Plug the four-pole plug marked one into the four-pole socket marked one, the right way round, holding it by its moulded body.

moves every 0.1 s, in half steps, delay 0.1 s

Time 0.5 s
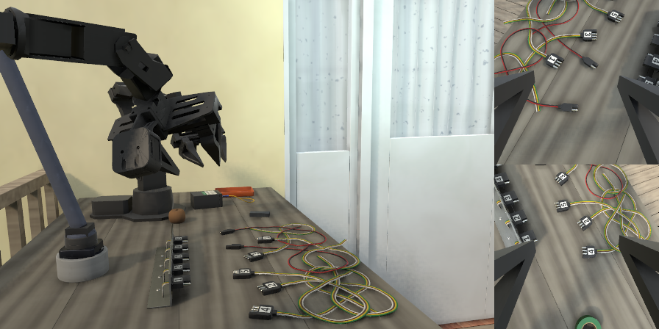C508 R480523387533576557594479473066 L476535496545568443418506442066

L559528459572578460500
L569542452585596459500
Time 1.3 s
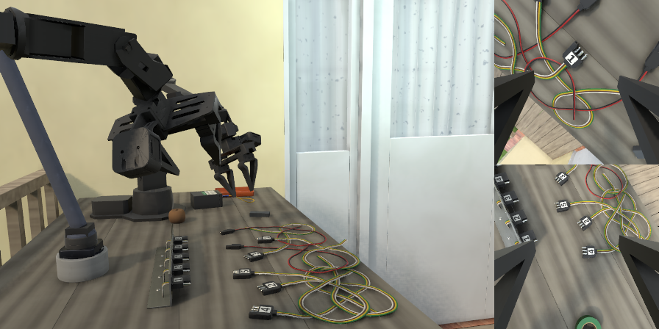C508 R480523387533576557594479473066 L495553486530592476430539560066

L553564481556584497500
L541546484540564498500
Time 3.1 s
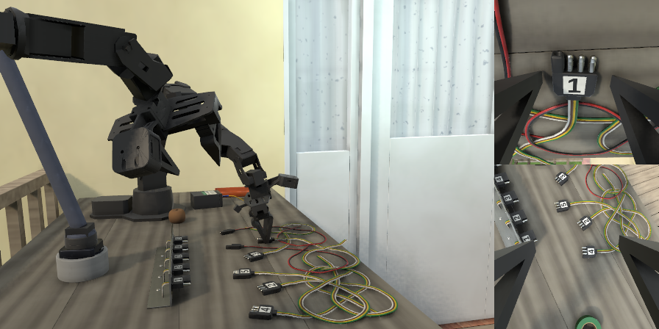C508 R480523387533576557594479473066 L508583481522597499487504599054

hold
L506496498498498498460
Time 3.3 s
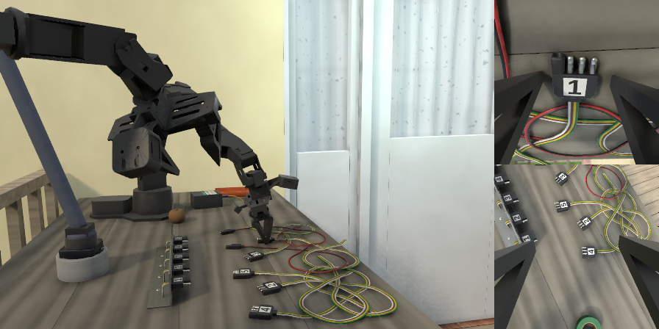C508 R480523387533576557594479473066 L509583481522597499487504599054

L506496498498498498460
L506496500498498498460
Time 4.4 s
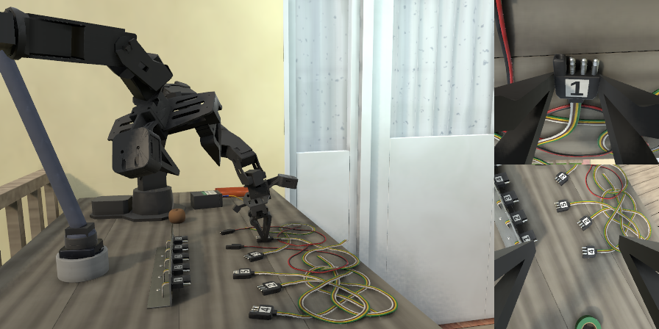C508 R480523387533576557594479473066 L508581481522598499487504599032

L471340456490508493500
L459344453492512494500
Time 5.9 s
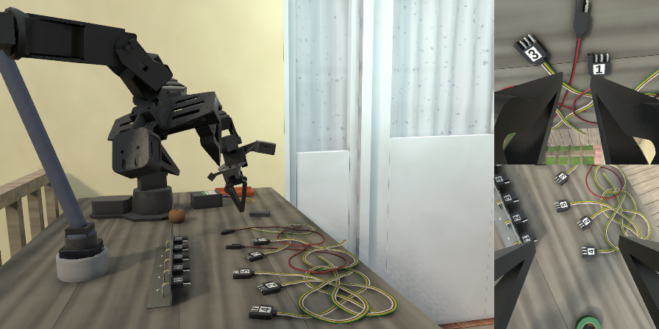C508 R480523387533576557594479473066 L495561469522597495493506600026

L550556533498482498500
L544548529500486498500
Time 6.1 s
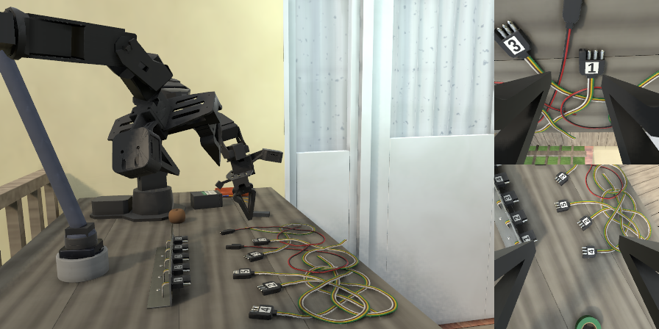C508 R480523387533576557594479473066 L498565472523597496488506599040

L535534520500488498500
L527524516500492500500
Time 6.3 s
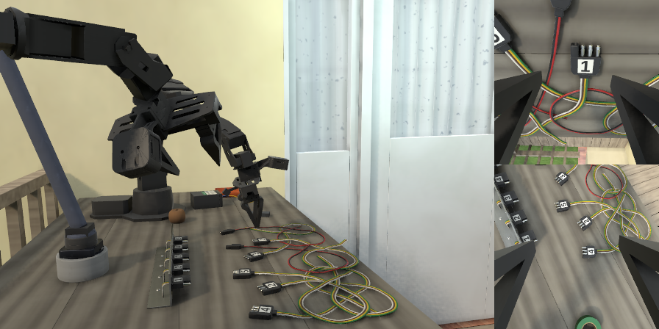C508 R480523387533576557594479473066 L503571475523597498482506598054

L517512509
hold
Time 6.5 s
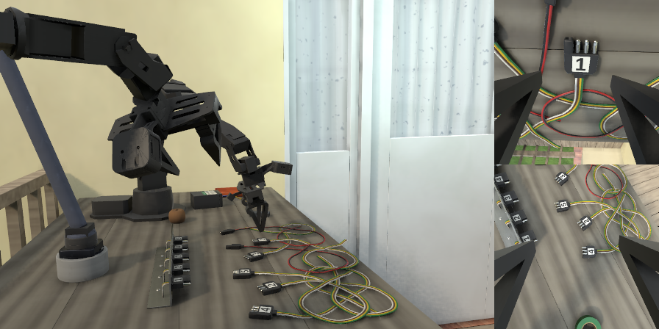C508 R480523387533576557594479473066 L505574477523597499480506598054

L508496500
hold
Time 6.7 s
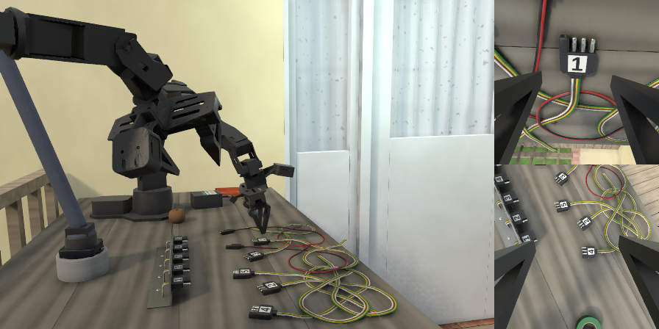C508 R480523387533576557594479473066 L506575477522598499479505598054

L504494496
L504500494
L502510492
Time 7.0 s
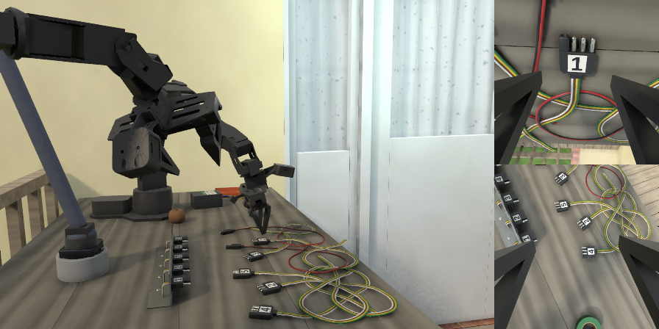C508 R480523387533576557594479473066 L506575477522598499479505598054

L502518492
L502522492
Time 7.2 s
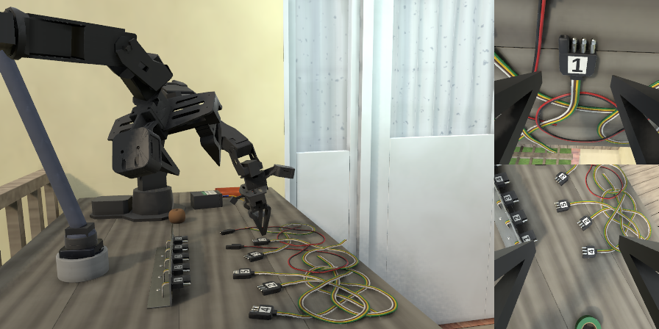C508 R480523387533576557594479473066 L506576477522598499479505598054

L502522494
L502516496
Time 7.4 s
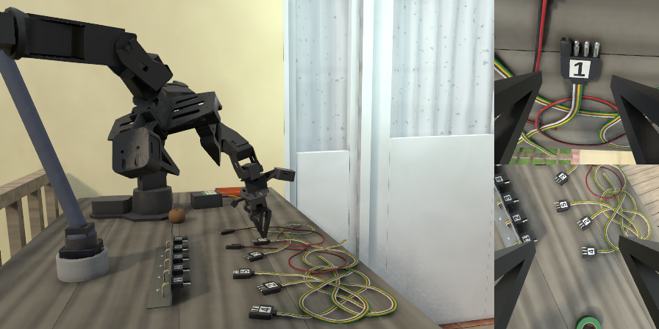C508 R480523387533576557594479473066 L506578477522598499479506598054

L502510498
hold
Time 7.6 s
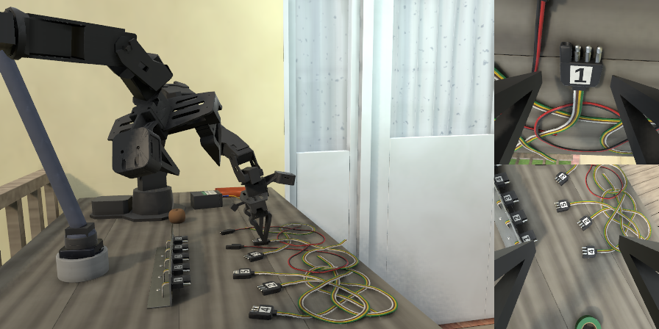C508 R480523387533576557594479473066 L506580477522598499479506598054

hold
hold
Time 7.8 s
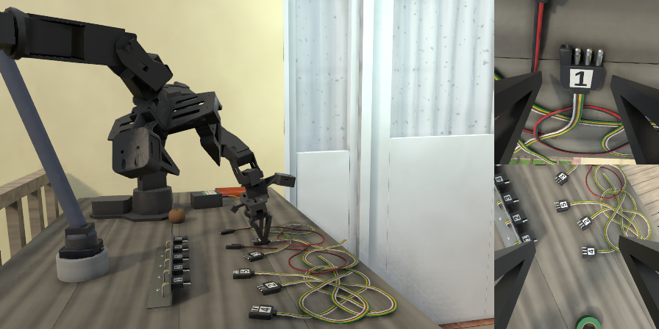C508 R480523387533576557594479473066 L506581477522598499479506598054

L502496498
hold
L502496498500500498493
hold
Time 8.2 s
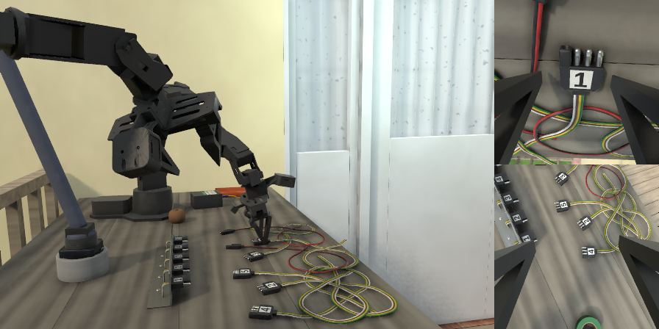C508 R480523387533576557594479473066 L506581477522598499479506598054

L502494498
L502494498
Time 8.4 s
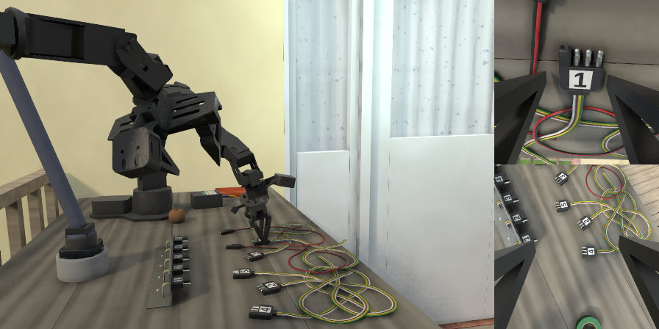C508 R480523387533576557594479473066 L506582477522597499479506598047

L502496498
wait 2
L500498500
L498500500
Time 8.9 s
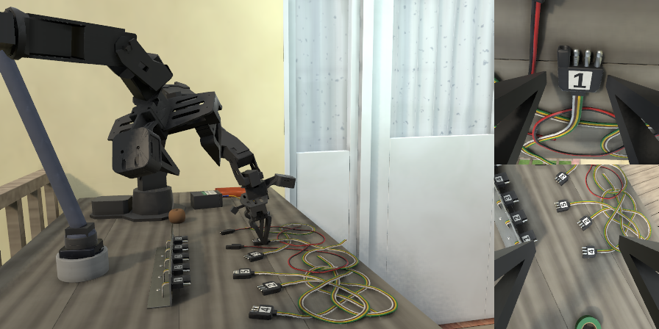C508 R480523387533576557594479473066 L506582477522597500479505598047

L498500500500500498500
L498498500
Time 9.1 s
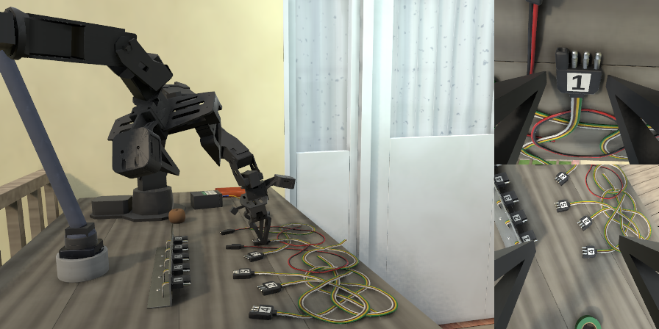C508 R480523387533576557594479473066 L506582477522597500479505598047

hold
hold
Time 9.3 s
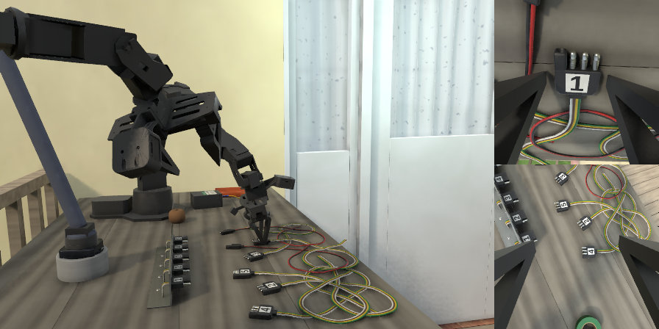C508 R480523387533576557594479473066 L506583478522597500479505598047

hold
L502494496498500498460
L502494496498500498460
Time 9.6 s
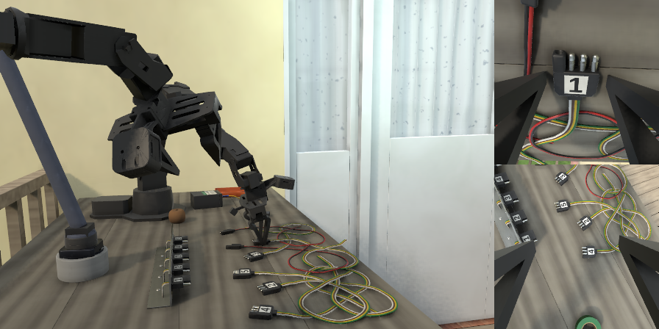C508 R480523387533576557594479473066 L506583478522597500479505598047

L502494496498500498460
L500494496498500498466
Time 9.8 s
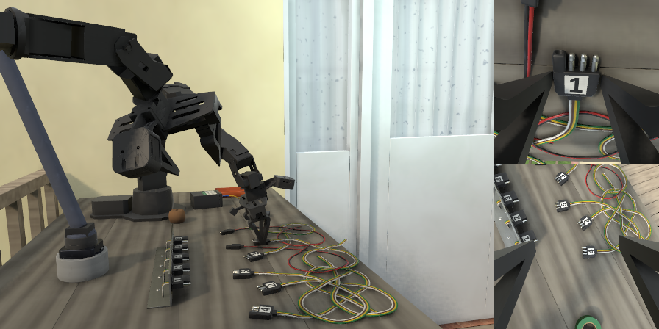C508 R480523387533576557594479473066 L506583478522597500479505598039

hold
hold
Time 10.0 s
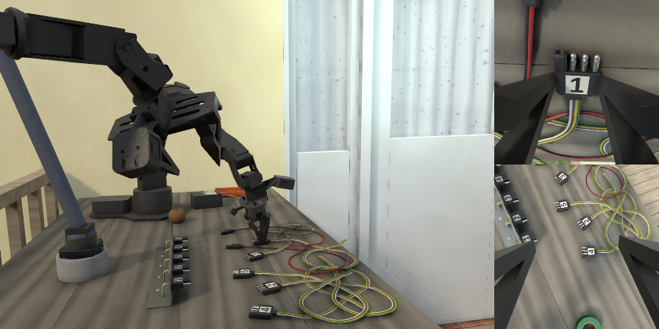C508 R480523387533576557594479473066 L506583478522597500479505598032

R502492504495488490500 L501462488496502496500
R504496506487474481500 L499428480492504494500
R503502510476452469500 L491394475492506494500
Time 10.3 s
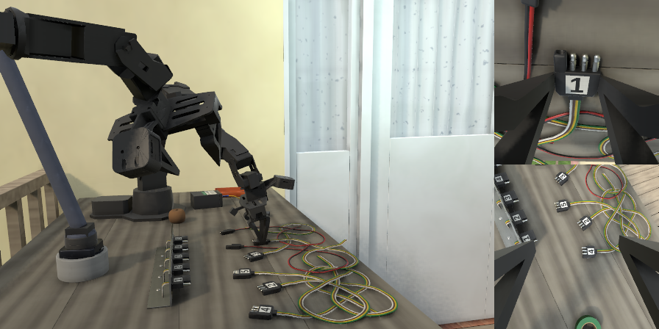C508 R480523387533576556594478474066 L506583478522597500479505598032

R503502516468438460500 L486362467490508491500
R503504518463428454500 L476350463490510493500
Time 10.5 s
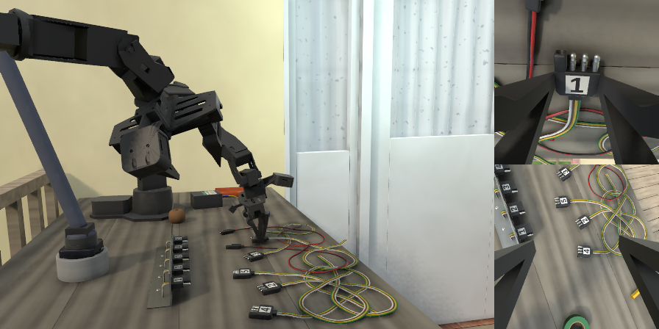C508 R480524387532577555594470487066 L505579477522598500480504598032

R503504518461422452500 L462354460490512493500
R505504516461420454500 L441380446490516495500
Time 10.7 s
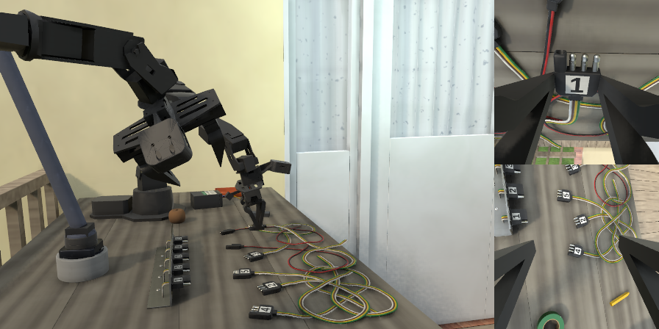C508 R480525388531578554592461503066 L504573476522597500481505598032

R505504516461420454500 L422414435492518496500
R505504516463420456500 L410472431496522498500
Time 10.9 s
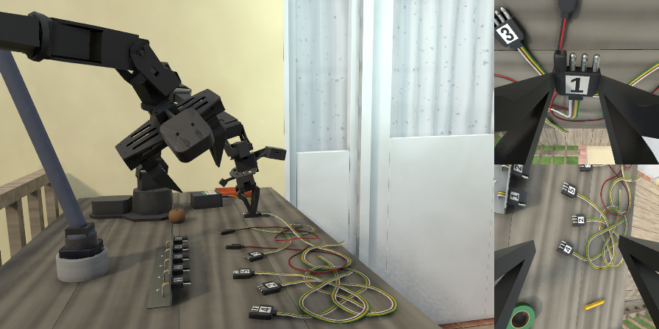C508 R480527389530581550579450535066 L499562473522597498485506599032

R505504516462420458500 L410520433500522498500
R505504516462418458500 L425552447500518498500
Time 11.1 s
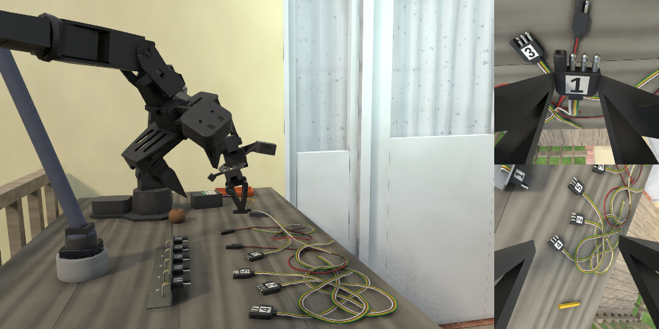C508 R481528389529583548567447552066 L494560469522598497489505599032

R507506516464418460500 L444578463500514498500
R505506516464416460500 L460582474500510498500
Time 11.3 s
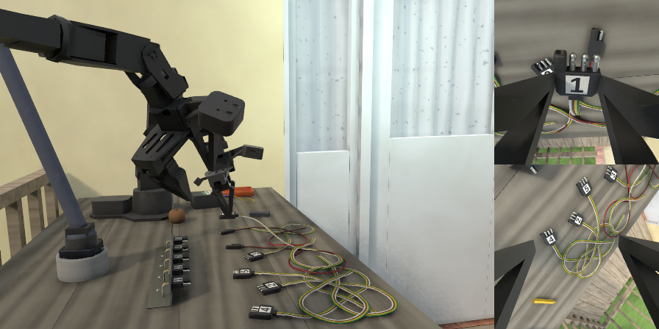C508 R481530390528585545545447572066 L487562463522597496495506600032

R507506516464416462500 L469576478500508498500
R505506518464414464500 L471564478498508498500
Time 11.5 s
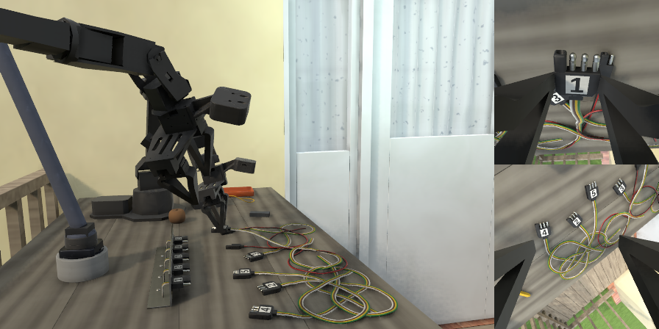C508 R481532392526587541514454588066 L481571460522598495499505600032

R505506518466416466500 L473552478
R505504516472428470500 L477538481498506498500
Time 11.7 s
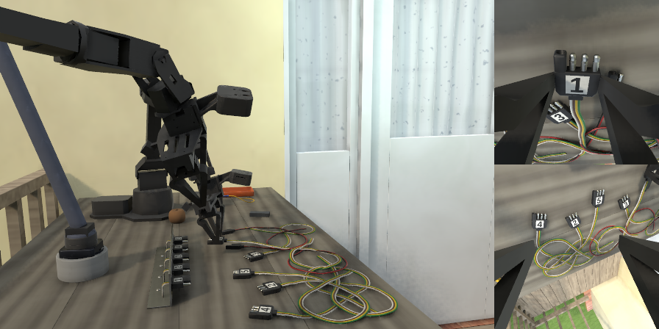C508 R481533392526588539494461592066 L480575459522598496500504600032

R505500514479444477500 L481526483
R503494512487464485500 L489514487
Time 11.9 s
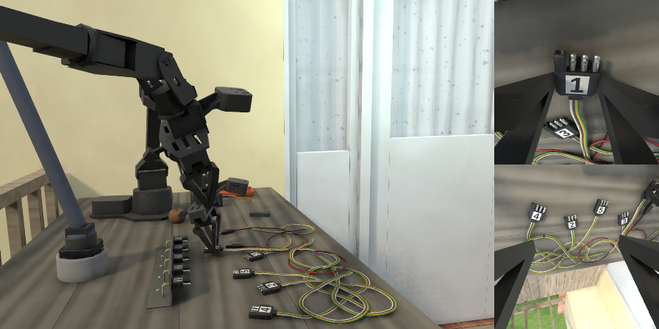C508 R482535393525590535463475590066 L477581458522597495502505600032

hold
L496498496498502500500
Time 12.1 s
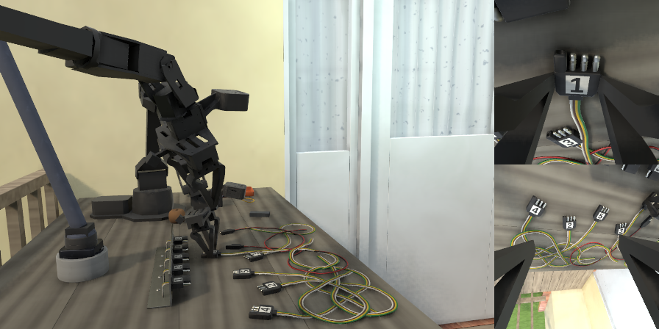C508 R482535394525591533451482585066 L476583457522597495503505600032

L496498496
hold
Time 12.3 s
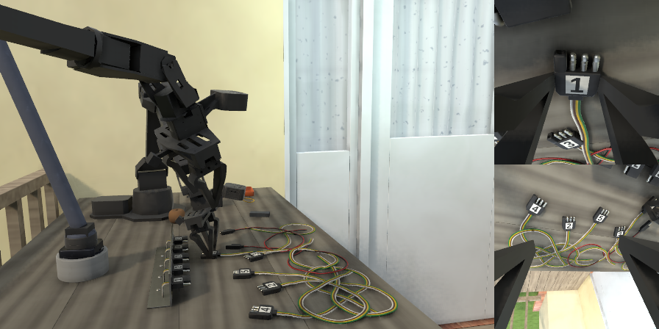C508 R482535394524591533449483584066 L476583457522597495503504600032

L496498496498502500521
hold
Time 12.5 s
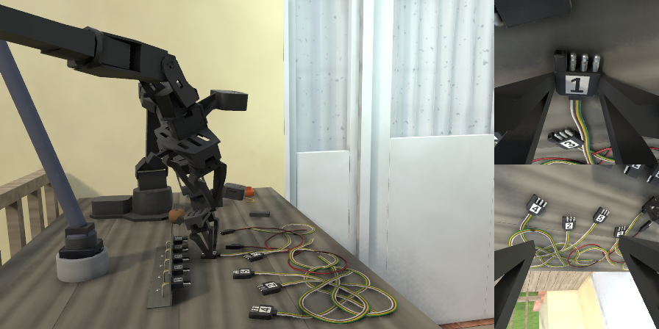C508 R482535394524591533449483584066 L476583457522597495504504600032

hold
hold
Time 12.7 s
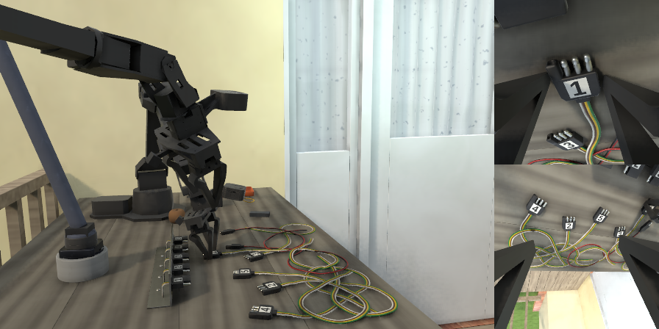C508 R482535394524591533449483584066 L476583457522598496505504600047

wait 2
L497492486
L497462480492498498500
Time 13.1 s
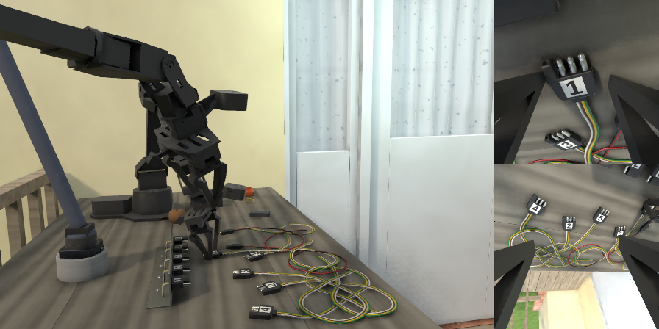C508 R482535394524591533449483584066 L476583458522598496505503600051

L500430474488498495500
L502396474
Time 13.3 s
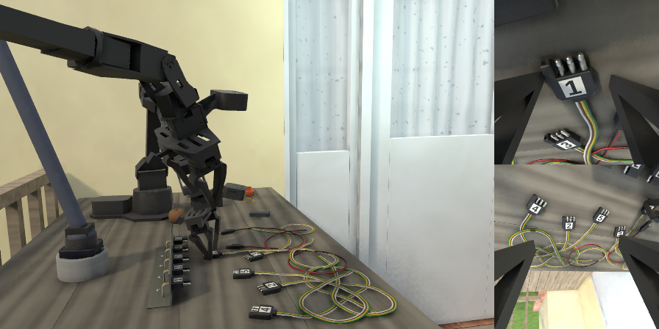C508 R482535394524591533449483584066 L476583458521598496504503600053

L507374486
L507378522490500497500
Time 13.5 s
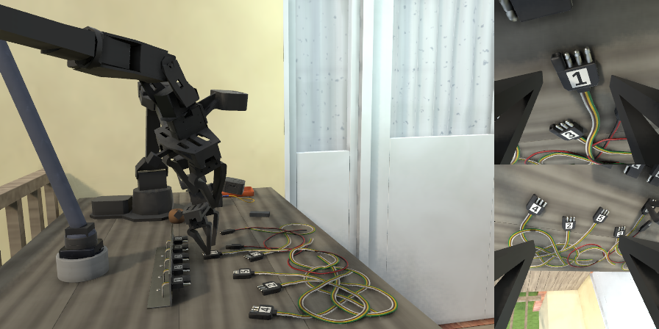C508 R482535394524591533449483584066 L475579457522598496504504600053

R504488508502496496500 L505398558492500498500
R507486520496484494500 L505416592
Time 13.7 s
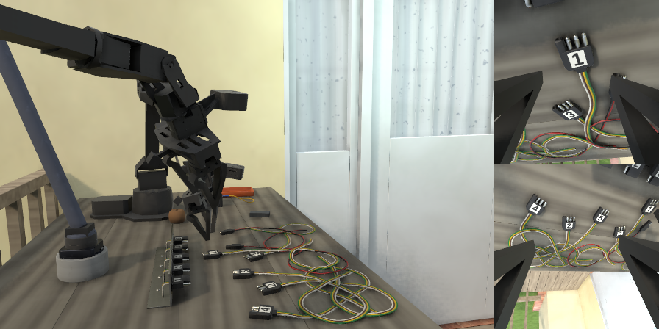C508 R482535394524591533449483584066 L475570458522597494505505600053

R510484539491468487500 L505434613
R514482563481446483500 L503440618
